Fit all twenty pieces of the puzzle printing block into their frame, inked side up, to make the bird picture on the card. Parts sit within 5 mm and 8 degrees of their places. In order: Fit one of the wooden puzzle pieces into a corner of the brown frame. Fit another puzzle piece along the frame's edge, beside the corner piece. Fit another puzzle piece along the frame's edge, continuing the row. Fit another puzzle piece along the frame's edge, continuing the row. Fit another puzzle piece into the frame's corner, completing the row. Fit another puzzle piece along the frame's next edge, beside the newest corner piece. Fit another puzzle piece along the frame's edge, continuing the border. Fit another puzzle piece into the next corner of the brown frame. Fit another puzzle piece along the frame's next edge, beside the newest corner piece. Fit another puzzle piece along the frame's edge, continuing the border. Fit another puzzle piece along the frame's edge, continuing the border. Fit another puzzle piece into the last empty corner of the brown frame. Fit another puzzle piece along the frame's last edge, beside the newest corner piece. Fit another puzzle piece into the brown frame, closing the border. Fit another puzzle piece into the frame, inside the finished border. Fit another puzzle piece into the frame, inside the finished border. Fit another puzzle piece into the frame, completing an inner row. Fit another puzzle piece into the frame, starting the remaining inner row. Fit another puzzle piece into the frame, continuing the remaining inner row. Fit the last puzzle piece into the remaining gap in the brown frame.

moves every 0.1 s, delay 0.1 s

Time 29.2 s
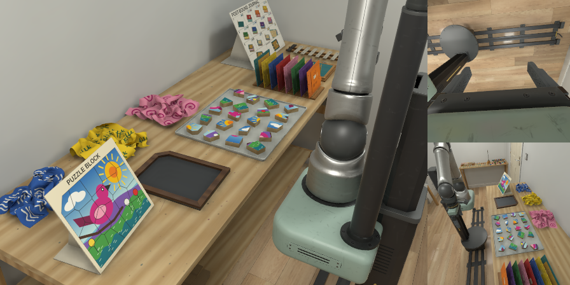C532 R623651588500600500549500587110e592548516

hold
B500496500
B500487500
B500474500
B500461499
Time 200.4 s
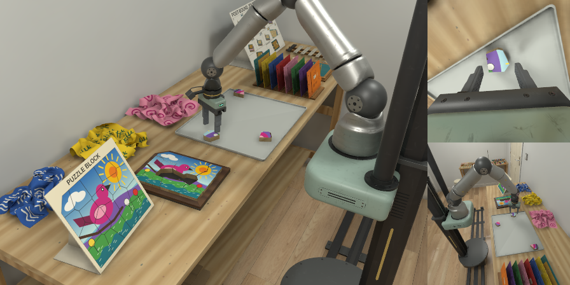C532 R500699597500600500442500581061e562575588

hold
R500504499
R499509498
R499512499499501500500
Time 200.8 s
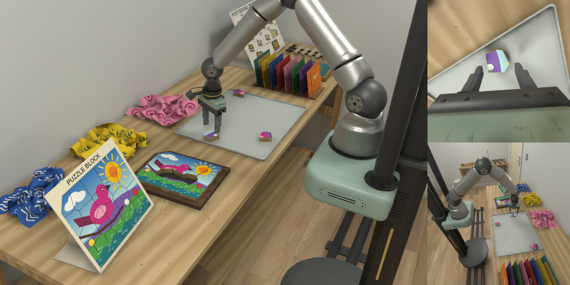C532 R500701597500600500442500581061e561576589

R499511500
R500509500500500500500
R500506499
R500503500
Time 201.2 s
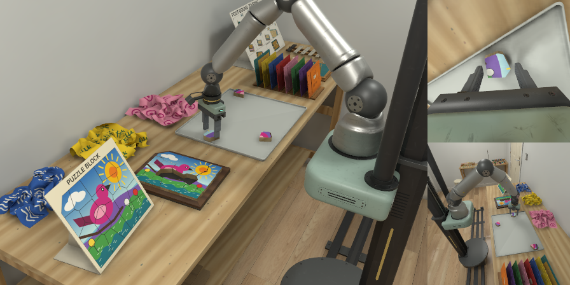C532 R500705597500600500442500582061e559578590

hold
hold
hold
R500500500500500500483
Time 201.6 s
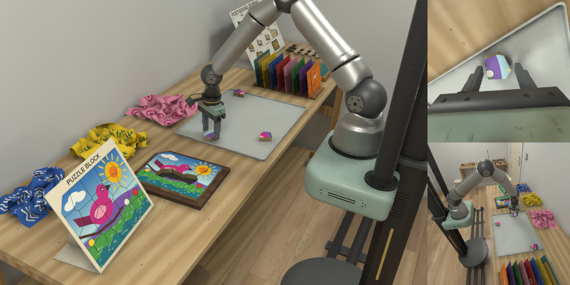C532 R500705597500600500442500582061e559579590

hold
hold
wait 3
R500496500
R500490500
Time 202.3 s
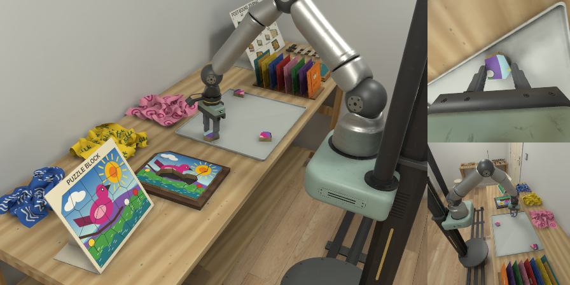C532 R500705597500600500442500582048e559578589

R500483498500501500500
R499479493500504500500
R495482478500512500500
R490488462500521500500
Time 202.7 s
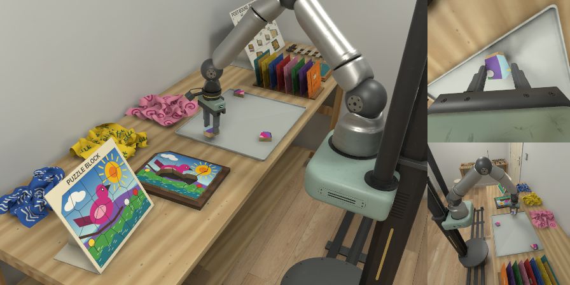C532 R499698594500600500447500585048e561573585

R487494449500528499500
R485498441500533499500
R485500437500535500500
R485500437500535500500
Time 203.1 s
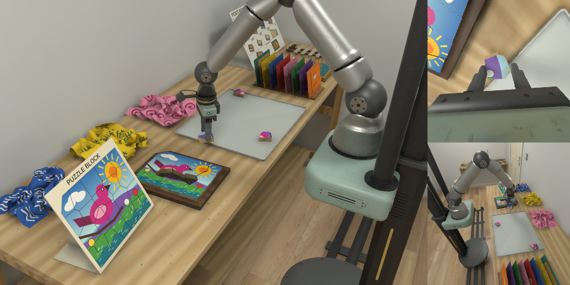C532 R494695571500600500489500599048e553569567

R485500437500535500500
R484501437500536500500
R485501439500535500500
R486502444500532500500
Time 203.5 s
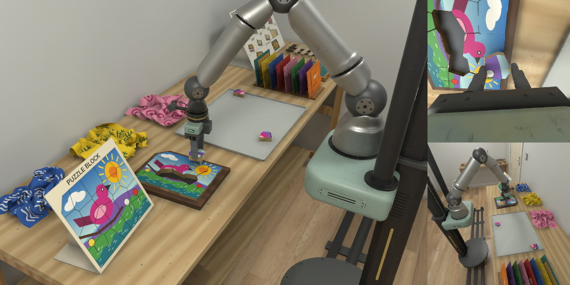C532 R487696543500600500542500591048e546569546

R490505459500523501500
R494508475499515501500
R497506488e495505496
R499504496500502500500e497503501
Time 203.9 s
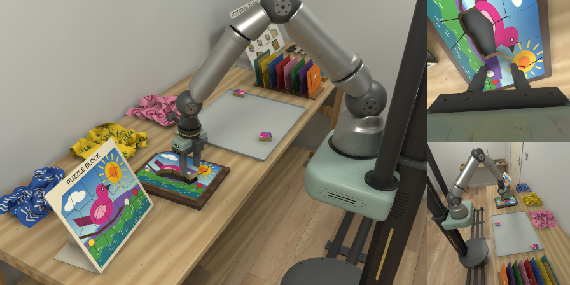C532 R483698527500600500568500573048e542572537

hold
hold
hold
R500501500
R500503500
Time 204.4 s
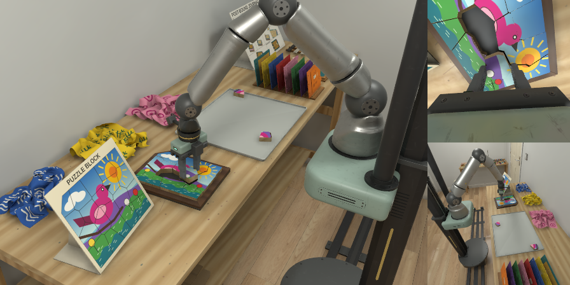C532 R483699526500600500568500573048e542572538

R500504501
R500504501
R500505500
R500505500
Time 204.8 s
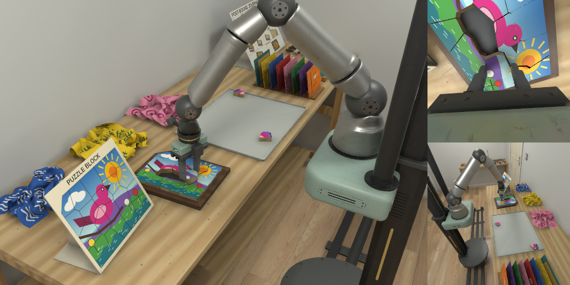C532 R483701526500600500568500573048e541573538

R500505500
R500504500
R500504499
R501504499
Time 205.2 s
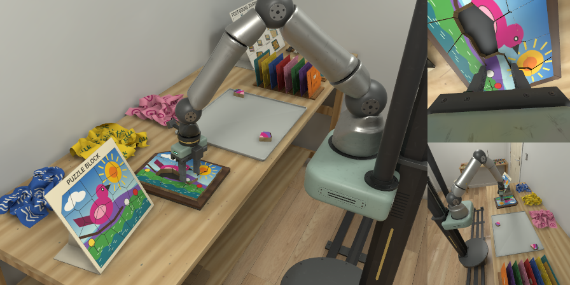C532 R483703526500600500568500573048e540574537

R501504500
hold
hold
hold
R500500500500500500510
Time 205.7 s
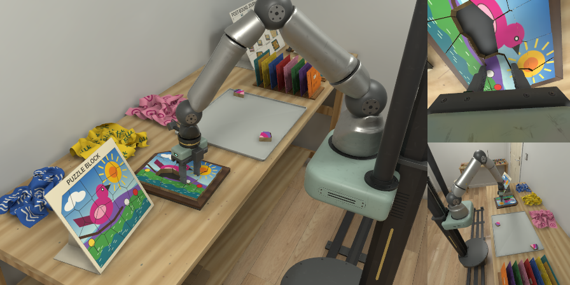C532 R484704526500600500568500573048e539575537

R500500500500500500509
hold
hold
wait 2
R500497500
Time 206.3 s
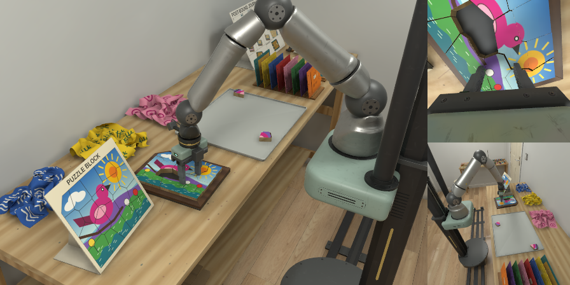C532 R484704526500600500568500573057e539575537

R500493500
R501487501
R504484505500499500500
R515487515500495499500
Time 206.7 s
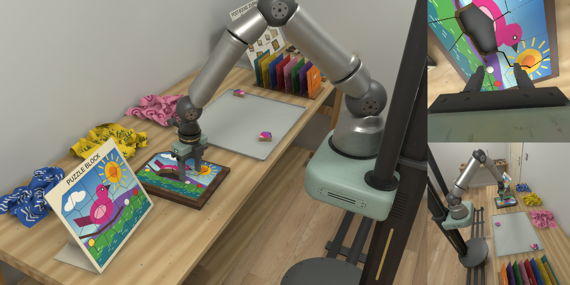C532 R484699527500600500568500573057e542571538

R525491526500492499500
R533495536500489500500
R539499542500487500500
R542500544500487500500
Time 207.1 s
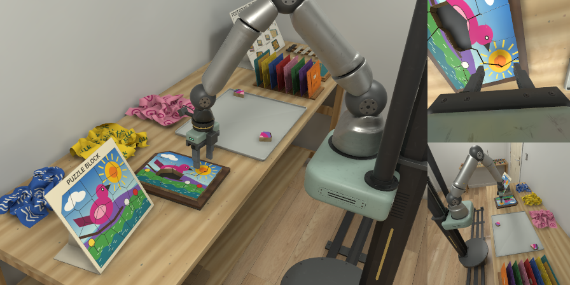C532 R498697542500600500555500583057e551564547

R542500544500487500500
R542500544500486500500
R541500544500486499500
R541500544500487499500
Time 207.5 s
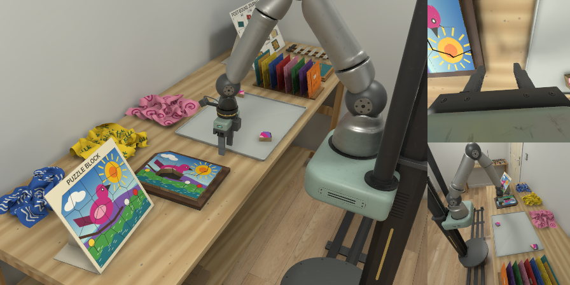C532 R517697562500600500536500593057e562559559

R541500544500487500500
R542500544500486500500
R541500544501486500500
R540501543501487499500
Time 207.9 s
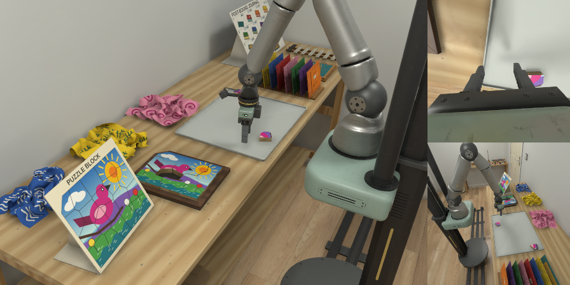C532 R535697582499600500516500599057e574557571

R537502539500488499500
R528504529500491500500
R517506518500495500500
R507505508
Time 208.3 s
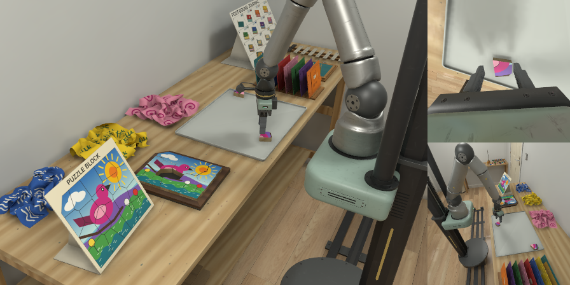C532 R547698595500600500503500600057e582558579

R502503503
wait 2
R500500500
hold
R500501500
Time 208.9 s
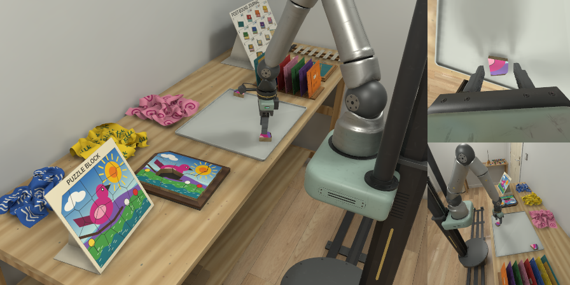C532 R548699596500600500502500600057e582558580

R500505500500499500500
R500509500
R500511500
R500512499
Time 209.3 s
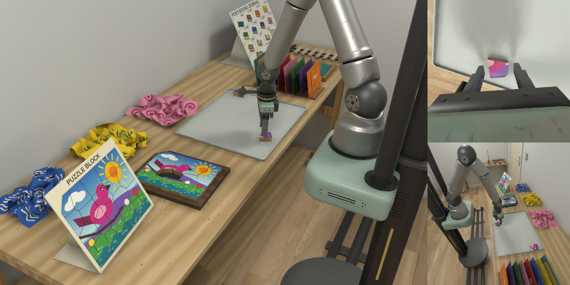C532 R548702596500600500501500600057e579560582

R500509500
R500506500
hold
R500501500
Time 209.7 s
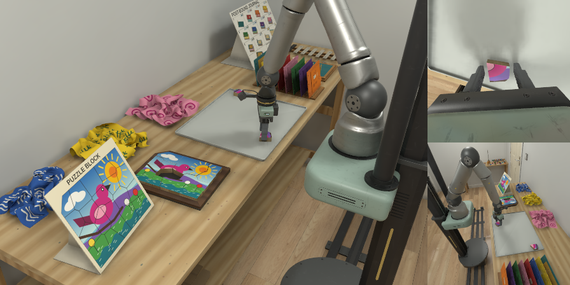C532 R548705596500600500502500600057e577562583

hold
hold
R500500500500500500482
hold
hold
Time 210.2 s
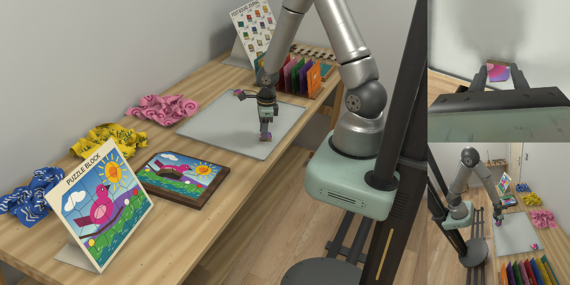C532 R548706596500600500502500600042e577562583

hold
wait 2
R500496500
R499490500
R498483498500502500500e514490493
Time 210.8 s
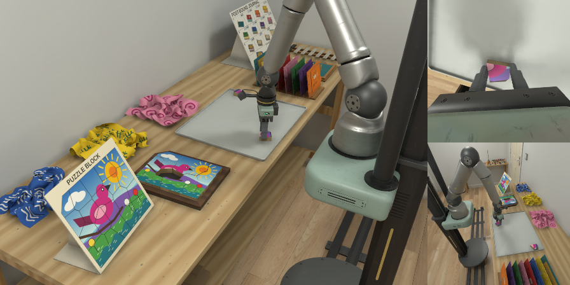C532 R548703596500600500502500600042e578561582

R495480495500504500500e514488489
R484482487500512500500e501491483
R471488477500521500500e486495479
R460495468500529500500
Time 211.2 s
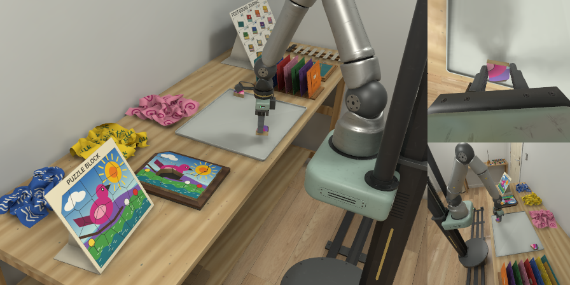C532 R541696590500600500520500598042e579557575

R454499463500534500500
R451500461500535500500
R451500461500535500500
R452500460500536500500
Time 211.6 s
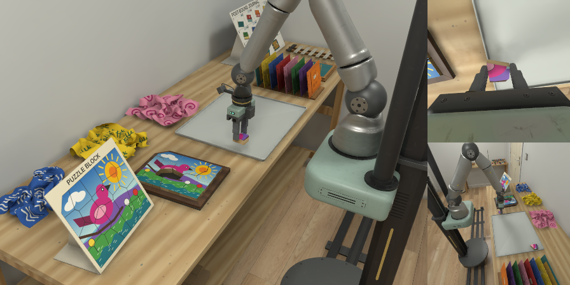C532 R520696573501600500567499574042e564559562

R451500460500536501500
R451500460500536501500
R451500460499536500500
R451500460500536500500
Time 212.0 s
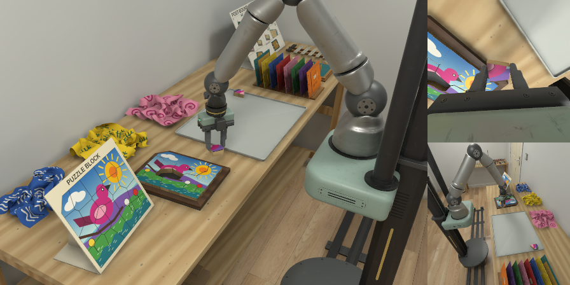C532 R498696555501600500596499528042e551564547

R452500461500536501500e476518468
R453501462500535501500e478520470
R456503466500532500500e479522471
R467506474500524500500
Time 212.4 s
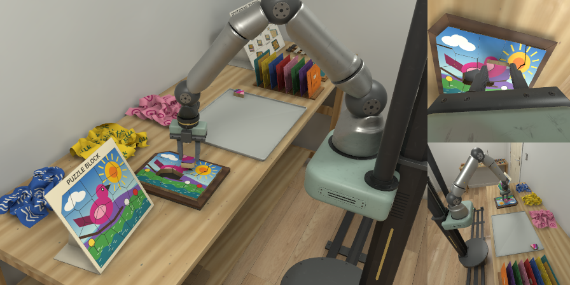C532 R478696538501600500597499475042e541573532

R480507484500515501500
R491506493500508501500
R497503498
hold
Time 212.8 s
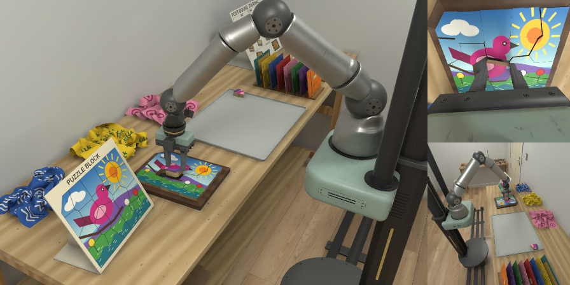C532 R472699533500600500592500461042e537578528

hold
hold
R500501500
R501503500
R501505500
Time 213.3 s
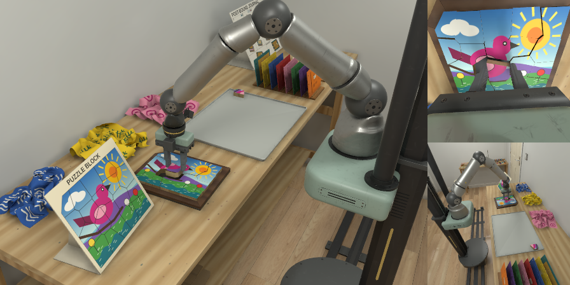C532 R472699533500600500592500461042e537578528

R500505500
R500504500
R500504500
R500504500
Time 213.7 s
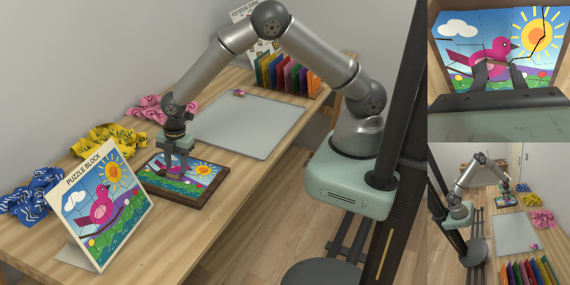C532 R472701533500600500592500461042e536579528

R500504500
R501504499
R502505499
R502505499
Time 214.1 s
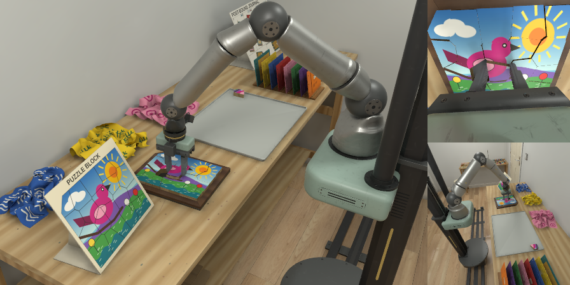C532 R473703533500600500592500461042e536580528

hold
hold
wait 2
R501500500500500500516
hold
